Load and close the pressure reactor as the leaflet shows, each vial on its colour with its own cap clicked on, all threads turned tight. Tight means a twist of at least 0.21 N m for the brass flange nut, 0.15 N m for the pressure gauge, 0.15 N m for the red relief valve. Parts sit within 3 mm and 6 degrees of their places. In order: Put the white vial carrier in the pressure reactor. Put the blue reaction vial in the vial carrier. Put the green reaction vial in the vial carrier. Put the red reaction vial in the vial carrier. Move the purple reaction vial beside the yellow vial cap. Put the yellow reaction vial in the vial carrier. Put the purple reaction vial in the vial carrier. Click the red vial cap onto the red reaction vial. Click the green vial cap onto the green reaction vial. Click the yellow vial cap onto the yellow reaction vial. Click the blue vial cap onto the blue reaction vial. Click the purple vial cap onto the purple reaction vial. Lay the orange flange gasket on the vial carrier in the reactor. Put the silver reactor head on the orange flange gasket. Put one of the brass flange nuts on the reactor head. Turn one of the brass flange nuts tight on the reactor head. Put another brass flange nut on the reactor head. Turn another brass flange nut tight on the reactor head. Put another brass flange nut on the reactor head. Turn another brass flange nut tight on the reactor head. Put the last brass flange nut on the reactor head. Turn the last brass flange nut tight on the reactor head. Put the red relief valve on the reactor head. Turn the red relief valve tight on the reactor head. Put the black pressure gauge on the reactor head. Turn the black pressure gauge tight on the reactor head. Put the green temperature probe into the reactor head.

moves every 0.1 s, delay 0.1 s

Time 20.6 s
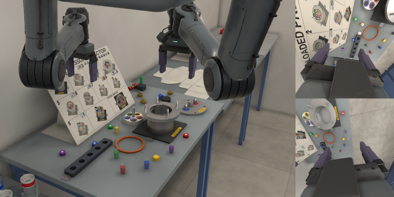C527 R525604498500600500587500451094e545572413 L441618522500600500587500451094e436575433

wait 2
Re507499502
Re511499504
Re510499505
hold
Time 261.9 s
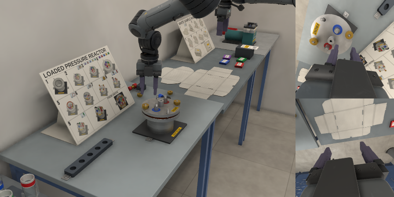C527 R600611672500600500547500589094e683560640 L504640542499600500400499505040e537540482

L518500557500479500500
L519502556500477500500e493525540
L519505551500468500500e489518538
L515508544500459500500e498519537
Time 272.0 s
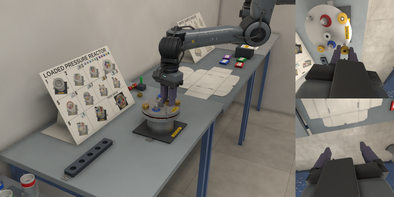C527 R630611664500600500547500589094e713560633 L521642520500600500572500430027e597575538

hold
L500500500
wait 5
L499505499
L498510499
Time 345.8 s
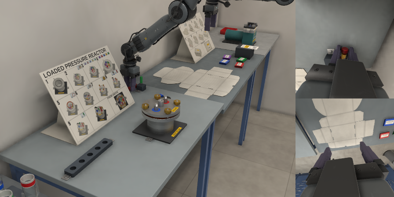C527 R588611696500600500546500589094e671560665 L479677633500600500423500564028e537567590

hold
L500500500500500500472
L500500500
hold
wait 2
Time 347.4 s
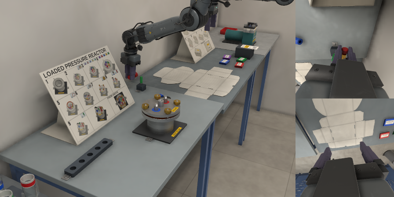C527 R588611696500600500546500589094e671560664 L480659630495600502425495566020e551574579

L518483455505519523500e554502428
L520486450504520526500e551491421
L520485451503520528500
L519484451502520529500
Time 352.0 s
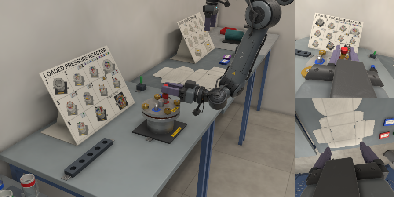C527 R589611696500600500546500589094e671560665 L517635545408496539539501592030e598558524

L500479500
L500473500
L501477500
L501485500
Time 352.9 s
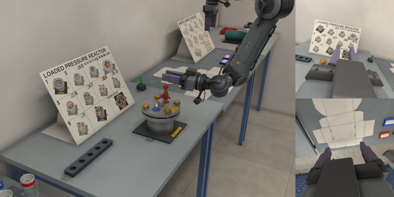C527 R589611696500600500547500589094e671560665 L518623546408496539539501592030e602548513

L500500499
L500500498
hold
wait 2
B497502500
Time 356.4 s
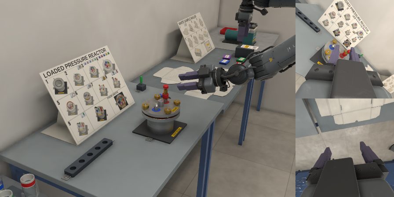C527 R620611644500600500547500588094e703560612 L529621523413533536512443581034e626546455

L492506515523479465500
L493505514521477466500
L493505513519474466500
L493504513516471467500
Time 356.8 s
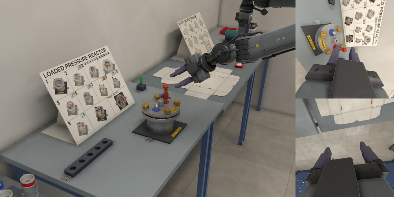C527 R620611644500600500547500588094e703560612 L526623530430564530455427551034e625550458

L494504514514468468500
L494504514511465469500
L494504512508463471500
L495503513505462472500
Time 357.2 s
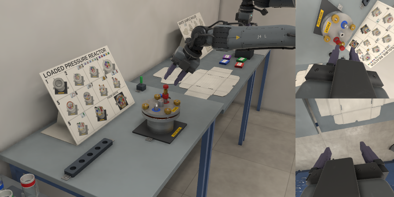C527 R620611644500600500547500588094e703560612 L522624536455587519411454502034e621564475

L497503514502462473500
L496502514499462475500
L496503511497467480500
L497504508496476486500e467505506
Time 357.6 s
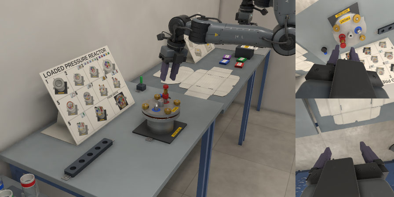C527 R620611645500600500547500588094e703559612 L520626542487599505415491447034e612574506

L499507504497486492500e480502499
L500509501e491501498
L501507500500499499500e497501498
L501504500
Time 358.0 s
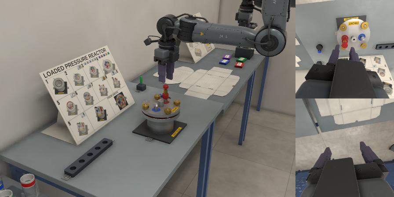C527 R620611644500600500547500588094e703560612 L519628544500600500430500428034e602576508

hold
hold
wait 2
L500500501
hold
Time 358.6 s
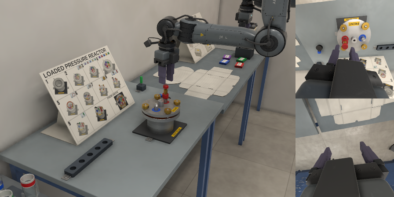C527 R620611644500600500547500588094e703560612 L520629544500600500430500428034e602576507

L500500501
hold
hold
L500507499
L500514499
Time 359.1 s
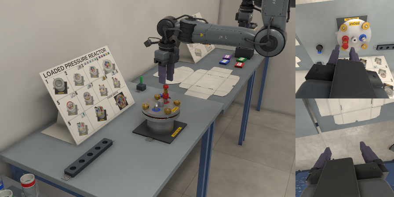C527 R620611644500600500547500588094e703560612 L520629545500600500430500428034e602576507

L500515499
L500512499500500501500
L500508499
L500505499
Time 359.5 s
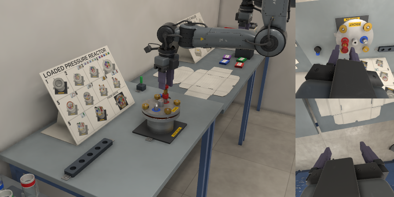C527 R620611644500600500547500588094e703560612 L520636544500600500430500428034e602576508

hold
hold
L500500500499500500466
hold
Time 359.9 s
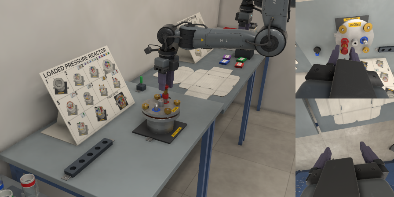C527 R620611644500600500547500588094e703560612 L520636544500600500430500428034e603576508

hold
hold
hold
hold
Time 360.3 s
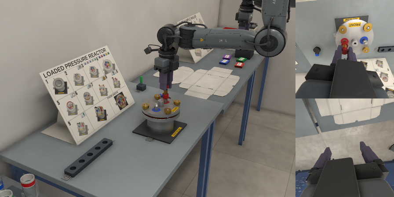C527 R620611644500600500547500588094e703560612 L520636544500600499430499428021e602576507

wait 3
L500501500500502500500
L500501500500514500500
L500501500500529500500
L500501500500542500500
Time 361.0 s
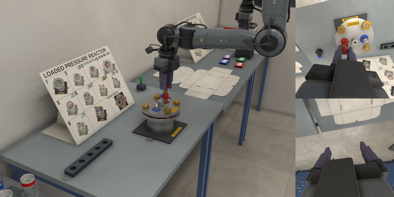C527 R620611644500600500547500588094e703560612 L520636544500600499420499440020e602576507

L500501500500551500500
L500501500500555499500
L500501500500556499500
L500501500500556500500
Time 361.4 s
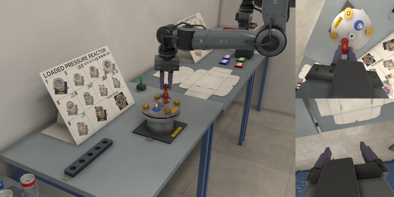C527 R620611644500600500547500588094e703560612 L520637544500600500400500502020e603576509

L500501500500556500500
L500501500499557500500
L500501500499557500500
L500501500500556500500
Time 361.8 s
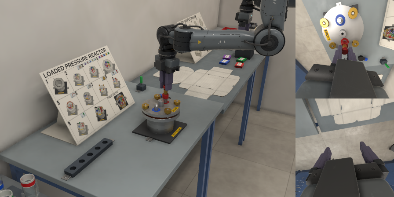C527 R620611644500600500547500588094e703560612 L520637544499600500445500584020e601576511

L500501500500555500500
L500501500499556500500
L500501500499556500500e485500505
L500501500499556500500
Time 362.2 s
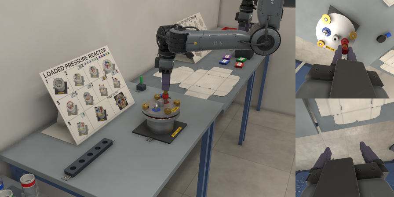C527 R620611644500600500547500588094e703560612 L520637544500600500527500596020e598576513

L500501500499556500500e491500501
L500501500499555500500e496500498
L500501500499555500500e498500497
L500501501500556500500e499500497
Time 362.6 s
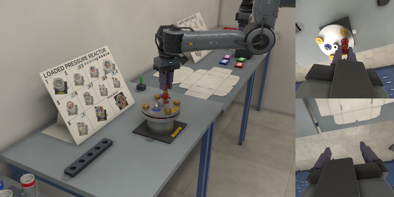C527 R620611644500600500547500588094e703560612 L520637544500600500590500543020e594576515

L500501501500556500500e500500496
L500501501500556500500e500500497
L500501501500556500500e500501498
L500501501500556500500e499501498
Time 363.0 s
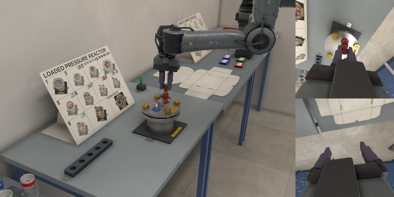C527 R620611644500600500547500588094e703559612 L520637544500600500591500459020e594576515

L500501501500556500500e499501498
L500501500500555500500e499500497
L500501500499555500500e500500497
L500501500499556500500e499501497
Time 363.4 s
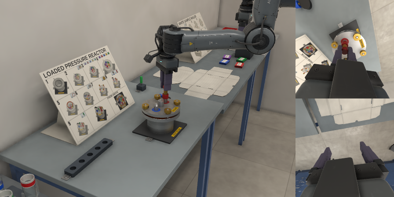C527 R620611644500600500547500588094e703559612 L520637544500600500530500404020e594576515

L500501500500556500500e499501498
L500501500500555500500e499500497
L500501500500555500500e498500498
L500501500500556500500e497500499
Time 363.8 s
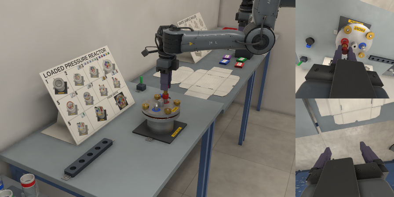C527 R620611644500600500547500588094e703559612 L520637544500600500447500415020e594576515

L500501500499553500511
L500501500500539500500e495500500
L500501500500523500500
L500501500500511500500
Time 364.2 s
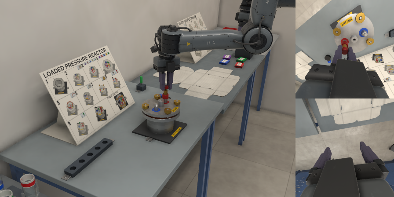C527 R620611644500600500547500588094e703559612 L520637544500600500406500467020e592576516

hold
hold
hold
hold
hold
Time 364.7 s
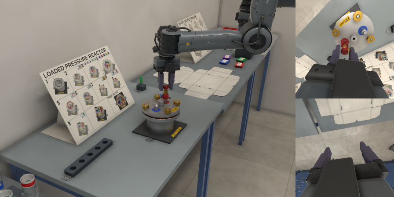C527 R620611644500600500547500588094e703559612 L520637544500600500404500473031e592576515

L500500500500485500500
L500500500500470500500
L501500500500458500500
L500499501500449501500
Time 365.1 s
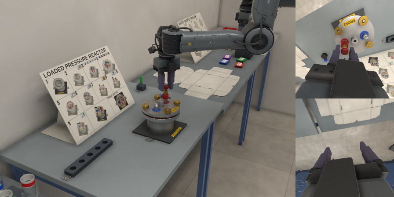C527 R620611644500600500547500588094e703559612 L520637544500600500412500452031e593576515

L500500500500445501500
L500500500500444500500
L500500500500445500500
L499500501500445501500
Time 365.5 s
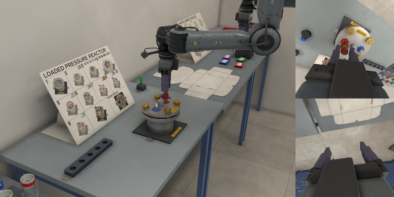C527 R620611644500600500547500588094e703559612 L520637544500600500476500403031e598576513

L500500499500445501500
L500500499500445500500
L500500500500445500500
L500500500500444501500
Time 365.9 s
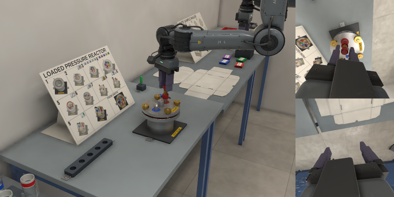C527 R620611644500600500547500588094e703559612 L520637544500600500557500418031e601576511

L500500500500444501500
L500500500500445500500
L500499500500445500500
L500499500500445500500
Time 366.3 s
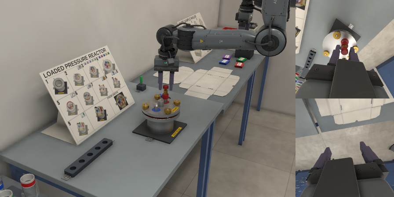C527 R620611644500600500547500588094e703559612 L520637544500600500599500490031e602576509

L500500500500445500500
L500500500500444500500
L500500500500445501500
L500500500500445501500e491501499
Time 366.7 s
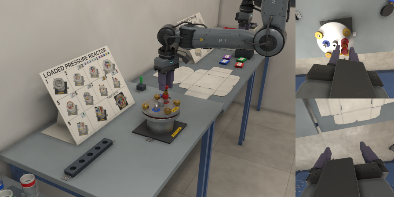C527 R620611644500600500547500588094e703559612 L520637544500600500565500576031e602576508

L500500500500445500500
L499500500500444500500
L500500499500444500500
L500500500500445500500
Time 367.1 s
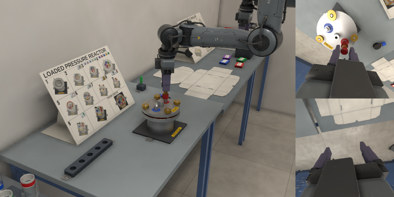C527 R620611644500600500547500588094e703560612 L520637544500600500484500599031e598576508

L500500500500445500500
L500500500500445500500
L500500500500445500500e492500503
L500500500500445500500e497500501
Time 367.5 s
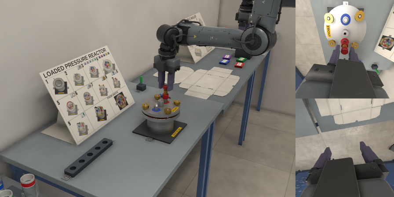C527 R620611644500600500547500588094e703560612 L520637544500600500415500553031e593576509

L500500499500445500500e499500500
L500500500500444501500e500500500
L500500500500444501500e501501499
L500500500501444500500e500500500
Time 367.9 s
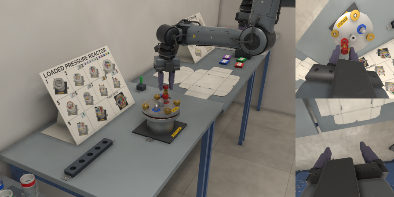C527 R620611644500600500547500588094e703559612 L520637544500600500404499470031e592576510

L500499500501445500500e500500500
L500499501500444500500e500500500
L500500500500444500500e499500500
L500500500500444500500e498500501
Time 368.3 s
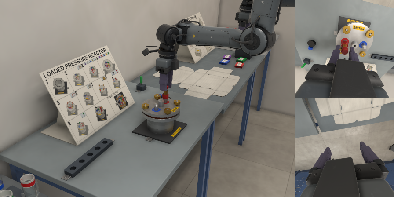C527 R620611644500600500547500588094e703560612 L520637544500600500460500408031e592576509

L500500500500444500500e497500501
L500500500500447500469
L500500500500461500500
L500500500500478500500
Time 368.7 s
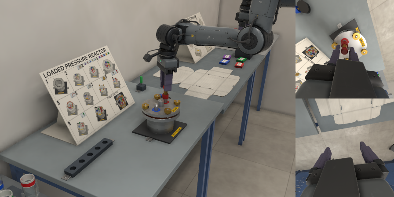C527 R620611644500600500547500588094e703559612 L520637544500600500539500408031e590576510

L500500500500490500500
L500500500
hold
hold
hold
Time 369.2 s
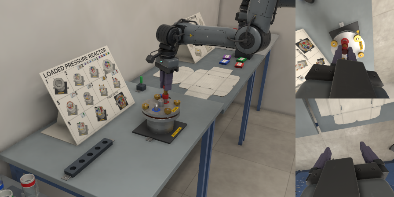C527 R620611644500600500547500588094e703559612 L520637544500600500551500414020e588576511

hold
L500500500500514500500
L500500500500530500500
L500500500500543500500
L500500500500552500500
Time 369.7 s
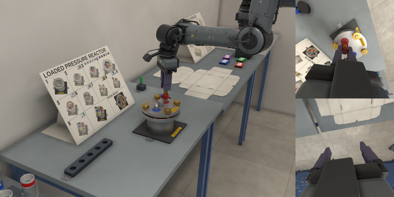C527 R620611644500600500547500588094e703559612 L520637544500600500523500403020e590576510

L500500500499555500500
L500500500499555500500
L500500500499555500500
L500500500499555500500
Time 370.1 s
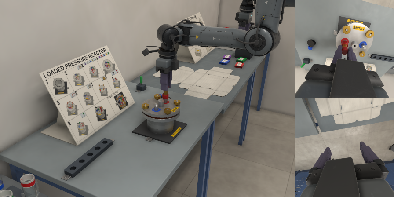C527 R620611644500600500547500588094e703560612 L520637544500600500442500418020e595576509

L500500500500556500500
L500500500500556500500
L500500500499555500500
L500500500499555500500
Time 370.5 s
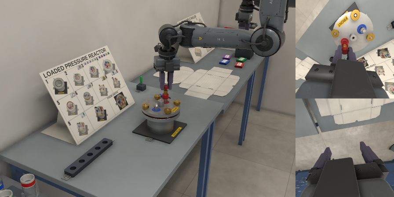C527 R620611644500600500547500588094e703560612 L520637544500600500400500491020e600576508

L500500500500555500500
L500500500500555500500
L500500500500556500500
L500500500500555500500
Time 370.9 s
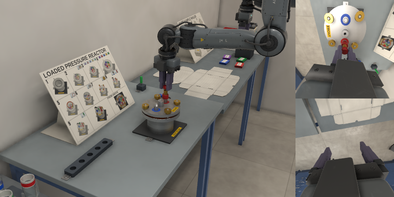C527 R620611644500600500547500588094e703560612 L520637544499600500421500561020e602576507

L500500500499555500500
L500500500499555500500
L500500500499556500500
L500500500499556500500
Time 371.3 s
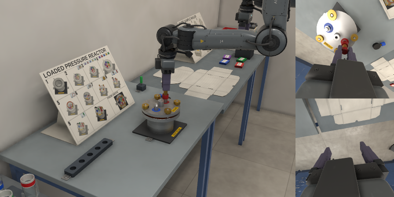C527 R620611644500600500547500588094e703559612 L520637544500600500505500600020e603576509

L500500500499555500500e492501507
L500500500499555500500
L500500500499556500500
L500500500499556500500
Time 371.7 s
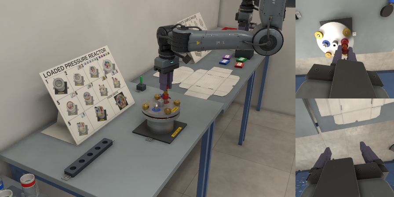C527 R620611644500600500547500588094e703560612 L520637544500600500579500562020e600576512

L500500500499556500500
L500500500499555500500
L500500500500555500500
L500500500500556500500e493500500
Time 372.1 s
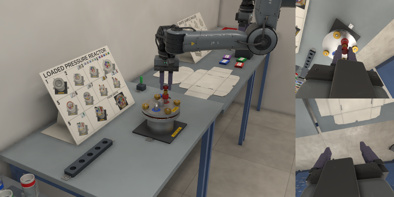C527 R620611644500600500547500588094e703560612 L520637544500600500598500480020e596576514

L500500500500556501500e498500496
L500500500500555500500e499501498
L500500500500555500500e500501498
L500500500500556500500e501500497
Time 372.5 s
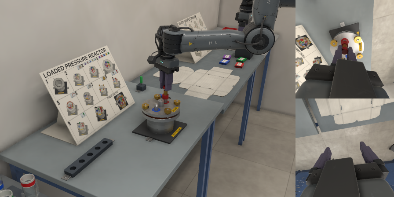C527 R620611644500600500547500588094e703560612 L520637544500600500549500413020e594576515

L500500500500556500500e501501499
L500500500500556500500e500501500
L500500500499556500500e499501499
L500500500500555500500e498500499
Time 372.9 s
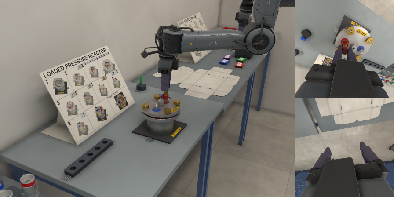C527 R620611644500600500547500588094e703559612 L520637544500600500466500406020e594576515

L500501500500555500500e496500500
L500501500499553500510e496500500
L500500500500540500500
L500500500500523500500
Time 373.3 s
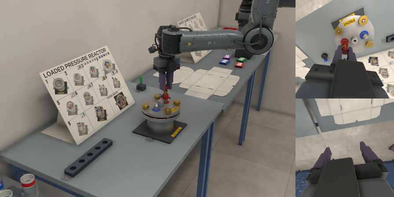C527 R620611644500600500547500588094e703560612 L520637544500600500409500459020e593576515

L500500500500510500500
L500500500500503500500
hold
hold
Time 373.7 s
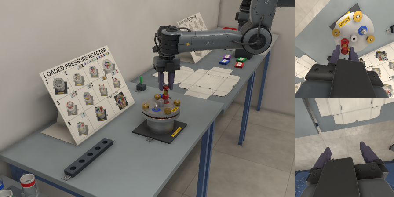C527 R620611644500600500547500588094e703560612 L520637544500600500404500473030e592576516

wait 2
L500500500500486500500
L500500500500471500500
L500500500500459500500
L500500500500450501500
